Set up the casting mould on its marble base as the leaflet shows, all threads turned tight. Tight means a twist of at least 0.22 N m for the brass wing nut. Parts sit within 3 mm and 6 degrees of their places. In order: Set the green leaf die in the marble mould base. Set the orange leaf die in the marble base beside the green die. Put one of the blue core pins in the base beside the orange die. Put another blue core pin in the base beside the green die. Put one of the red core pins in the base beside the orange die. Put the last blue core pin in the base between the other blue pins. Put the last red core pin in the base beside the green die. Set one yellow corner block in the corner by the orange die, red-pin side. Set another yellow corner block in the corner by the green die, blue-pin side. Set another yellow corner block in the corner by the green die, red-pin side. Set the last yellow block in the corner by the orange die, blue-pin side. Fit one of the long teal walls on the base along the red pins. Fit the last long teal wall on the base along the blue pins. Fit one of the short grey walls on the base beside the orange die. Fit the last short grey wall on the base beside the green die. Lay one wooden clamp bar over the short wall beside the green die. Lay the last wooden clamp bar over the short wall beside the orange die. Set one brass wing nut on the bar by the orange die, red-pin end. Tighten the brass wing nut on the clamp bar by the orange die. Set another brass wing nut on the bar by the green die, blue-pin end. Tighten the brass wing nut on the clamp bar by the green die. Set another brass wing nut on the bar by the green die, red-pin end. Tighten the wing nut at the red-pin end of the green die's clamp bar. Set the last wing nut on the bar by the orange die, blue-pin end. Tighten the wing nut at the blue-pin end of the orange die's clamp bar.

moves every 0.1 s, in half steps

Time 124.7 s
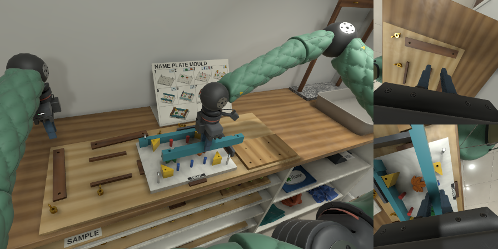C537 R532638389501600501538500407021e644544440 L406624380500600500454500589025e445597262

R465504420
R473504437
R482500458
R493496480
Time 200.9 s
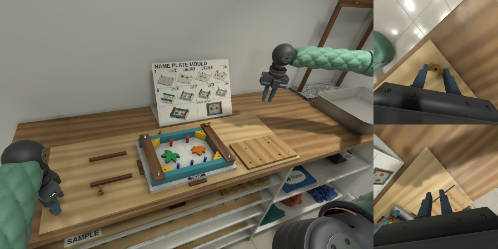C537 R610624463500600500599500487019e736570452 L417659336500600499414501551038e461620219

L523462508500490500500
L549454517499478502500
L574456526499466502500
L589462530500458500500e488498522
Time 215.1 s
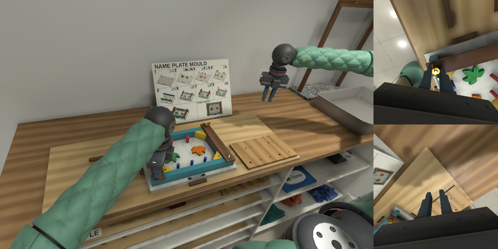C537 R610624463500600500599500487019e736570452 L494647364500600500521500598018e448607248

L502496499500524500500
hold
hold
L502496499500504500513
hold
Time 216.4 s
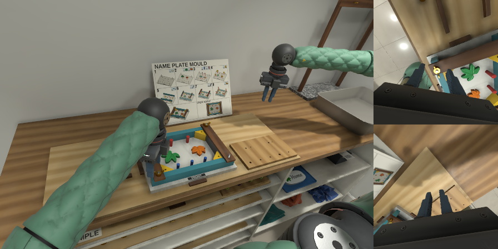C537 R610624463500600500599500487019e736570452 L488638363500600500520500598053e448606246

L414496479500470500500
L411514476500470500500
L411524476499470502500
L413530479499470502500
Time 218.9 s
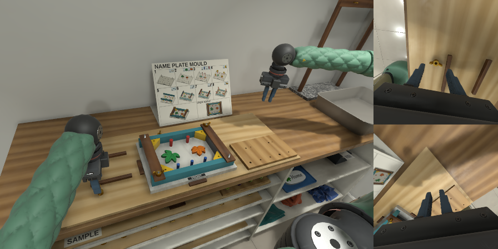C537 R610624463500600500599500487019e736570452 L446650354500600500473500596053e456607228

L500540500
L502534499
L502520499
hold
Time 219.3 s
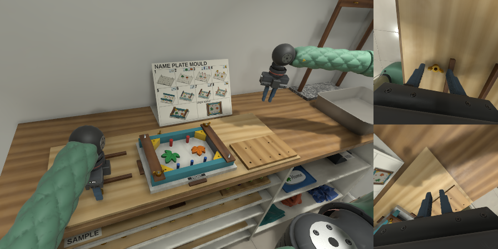C537 R610624463500600500599500487019e736571452 L446659354500600500473500596053e456607228

hold
L502494499500500500460
L502496499500500500460
L502496499500500500460
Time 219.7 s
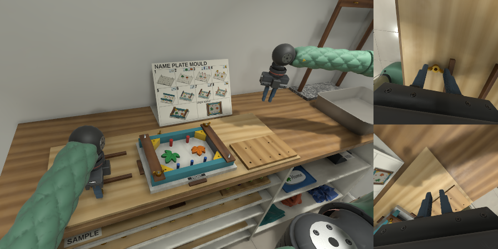C537 R610624463500600500599500487019e736571452 L446659354500600500473500596038e456607228

L502496499500500500462
hold
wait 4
L505480505500494500500
L509462515500484500500
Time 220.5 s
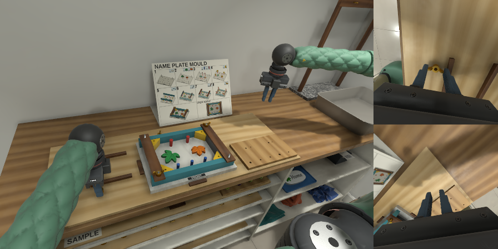C537 R610624463500600500599500487019e736571452 L447657355500600500470500595038e456607228

L521452537500460500500
L534450561500436500500
L540456577500422500500
L544464584500414500500
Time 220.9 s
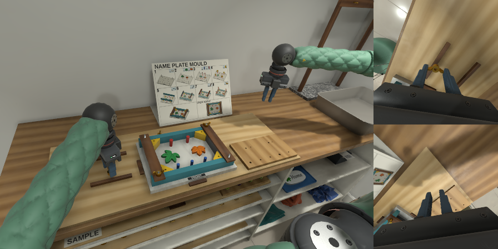C537 R610624464500600500599500487019e736571452 L453648369500600500429500570038e450607241

L546468583500410500500
L546468585502408501500
Re493504504 L546468585502408501500e476492607
L546470585500408500500e480488606
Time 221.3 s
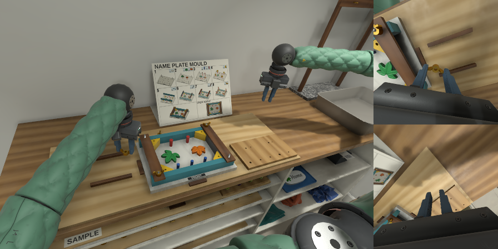C537 R610624463500600500599500487019e736570452 L463642387500600500400500510038e444606261

L546468585500408500500e484490607
L546472585500410500500e488492607
L542478577502416501500e494492600
L539484570502422501500e498490593
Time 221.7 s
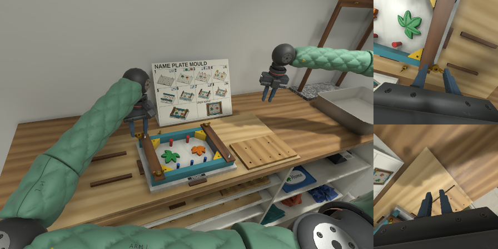C537 R610624464500600500599500487019e736570452 L472637405500600500415499447038e442604282

L528498549500446500500e499500566
L518506527500468500500e499506541
L508506510502484501500e501502521
hold
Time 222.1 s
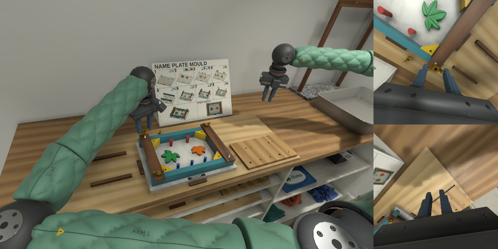C537 R610624463500600500599500487019e736570452 L474639411500600500429500430038e442603290

hold
hold
hold
hold
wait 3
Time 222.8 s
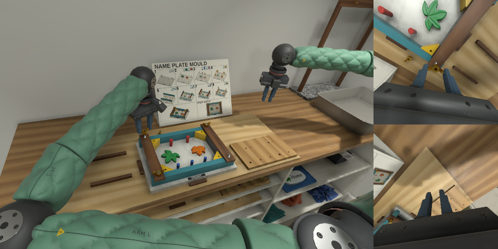C537 R610624463500600500599500487019e736570452 L475639411500600500429500430038e442603290

hold
L502500499
L502504499498502499500
L504506499
L504506499
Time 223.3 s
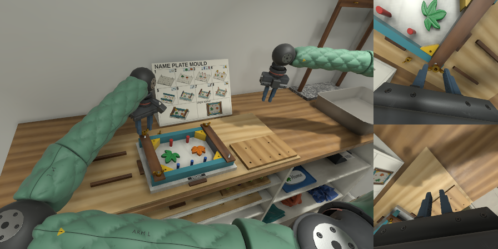C537 R610624463500600500599500487019e736570452 L475640411500600499428499431038e442604291

L503506497
L503506497
L502508499
L502508499
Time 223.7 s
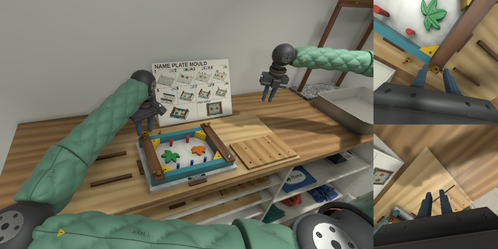C537 R610624463500600500599500487019e736570452 L475642411500600499428499431038e442604290

L502504499
L502496499
hold
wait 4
L502496499500548500500
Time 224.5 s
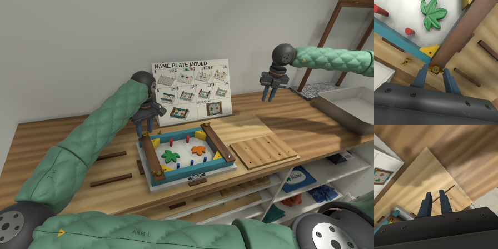C537 R610624463500600500599500487019e736570452 L475643411500600499428499431038e442604290

L502496499500594500500
L502496499500610500500
L502496499500612500500e501502513
L502496499498612499500
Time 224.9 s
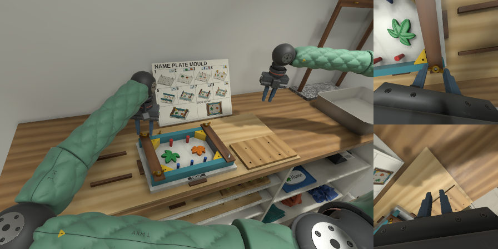C537 R610624463500600500599500487019e736570452 L475643411499600500400500509038e442605290

L502496499498612499500
L502496499498612499500e501500513
L502496499501604498510
L502496499501568498508
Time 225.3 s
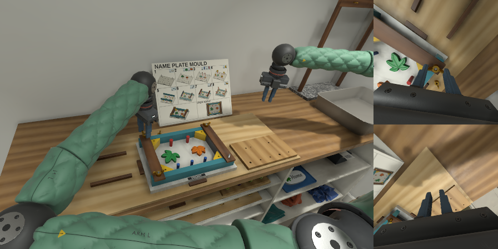C537 R610624463500600500599500487019e736571452 L475643411499600500435500576043e442605290

hold
hold
L506496502500500500500
L518498511
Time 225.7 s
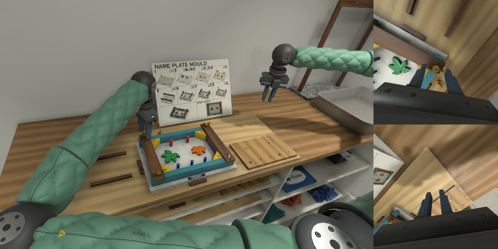C537 R610624463500600500599500487019e736571452 L475643411500600500438500579046e442606290

L528498520
L524498517
L516496510
hold
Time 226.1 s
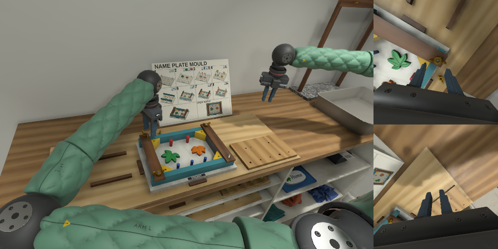C537 R610624464500600500599500487019e736571452 L479643415500600499438500579046e442606295

hold
L502496499500500500460
L502496499500500500460
L502496499500500500460
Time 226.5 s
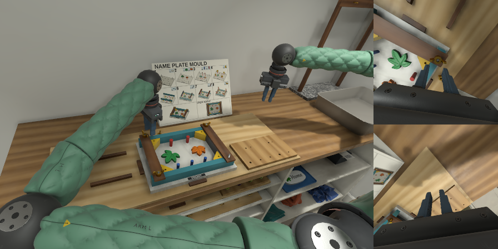C537 R610624463500600500599500487019e736571452 L479643415500600499438500579021e442606295

L502496499500500500468
hold
hold
L503498495502498501500
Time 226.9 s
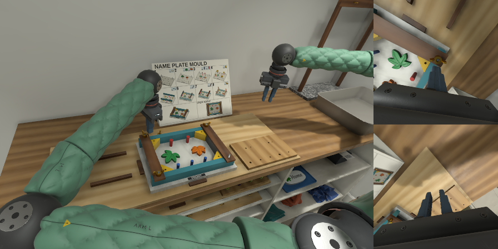C537 R610624463500600500599500487019e736571452 L479643414500600500438500579000e442606295

L509498473502492501500
L508496453500488500500
L489496449500486500500
L465496460500484500500e500498461
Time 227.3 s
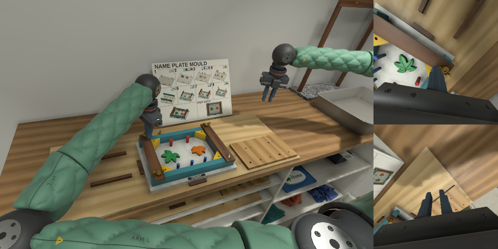C537 R610623463500600500599500487019e736571452 L478643406500600500431500573000e442606288

L450496485500482500500e500498484
L447496513500484500500e500498508
L463500540498484499500
L486498554499484502500
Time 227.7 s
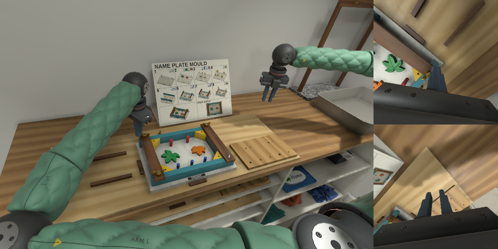C537 R610624463500600500599500487019e736571452 L469643409501600500424501565000e442605286

L519496553499484502500
L544496538500484500500
L557496513502484501500
L558496484502484501500
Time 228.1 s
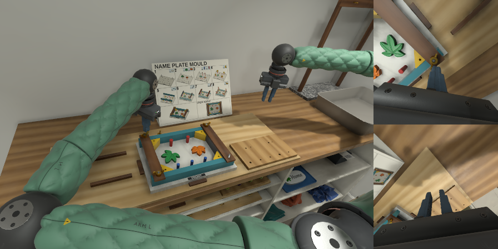C537 R610624464500600500599500487019e736571452 L477643416500600500416500554000e442605296

L540496457500484500500
L517496443500484500500
L486496444500484500500
L461496461500484500500
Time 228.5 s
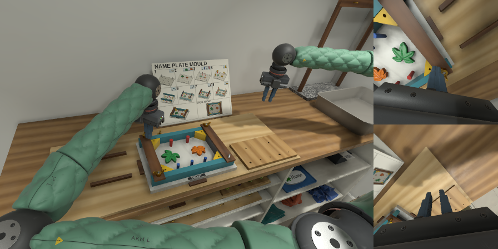C537 R610623463500600500599500487019e736570452 L478643406500600500410500543000e442606287

L447498488500484500500e500498484
L446498515500484500500e501494513
L464496540498484499500
L489498555500484500500
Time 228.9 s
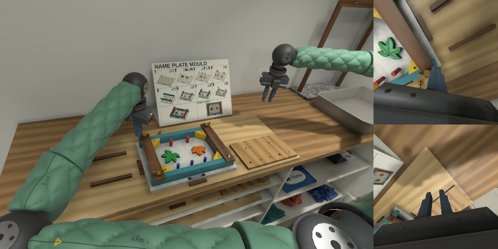C537 R610624463500600500599500487019e736571452 L469643410501600500405501532000e442605287

L521496553499484502500
L544496537499484502500
L558496509502484501500
L558496482502484501500
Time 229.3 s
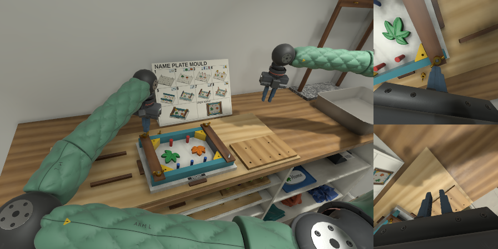C537 R610624464500600500599500487019e736571452 L477644416500600500402500520000e442605296

L541496455500484500500
L513496441500484500500
L483496446501484498500
L460496463501484498500
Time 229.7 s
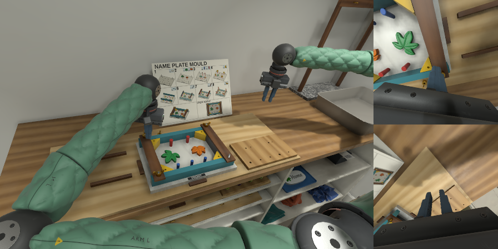C537 R610623463500600500599500487019e736570452 L479643407500600500401500510000e442606287

L447498490500484500500
L448498517498484501500e500496516
L466498543498484501500e500496548
L491496556500484500500e501494560
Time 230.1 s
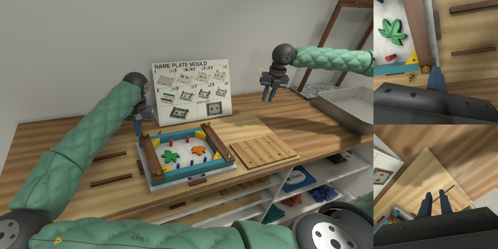C537 R610624463500600500599500487019e736570452 L469644411500600499400500497000e442605287

L523498552502484501500e502498563
L546494537501484502500
L556494507499486502500
L556496478500486500500
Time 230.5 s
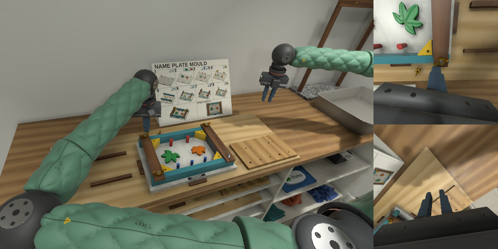C537 R610624464500600500599500487019e736571452 L477644416500600499401500485000e442605296

L537498454502484501500
L511496443500484500500
L481496447501484498500
L458496464501484498500
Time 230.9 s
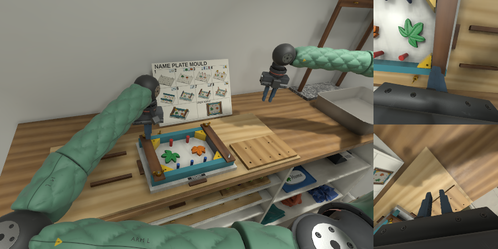C537 R610623463500600500599500487019e736571452 L477644405500600500404500473000e442606286

L448498492500484500500
L449498520499484502500
L472498542498484501500
L495496550500484500500e501496560
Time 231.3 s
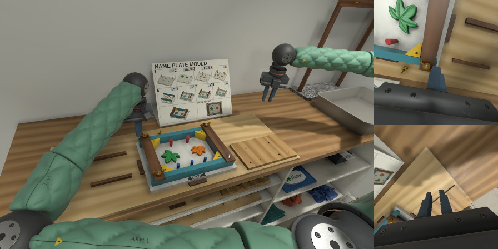C537 R610624463500600500599500487019e736571452 L469644411500600499408500462000e442606287

L507496535e501496544
L506496510e501500521
Le501504513
hold
